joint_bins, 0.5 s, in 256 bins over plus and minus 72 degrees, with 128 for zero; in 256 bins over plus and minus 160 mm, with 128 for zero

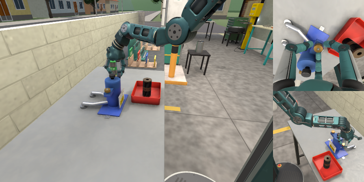R joints 1 29 63 24 -59 142, 601 27 138, 0 1 -100, -86 -51 -1, 36, tips 0 -26 152, 22 13 152, -23 13 152. Torso joints 839. Base. Camera 25 518 461, 57 -65 -49, -75 -66 1

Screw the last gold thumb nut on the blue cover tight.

130 104 182 130 120 128 94 128 119 128 136 133 128 120 133 128 128 128 128 128
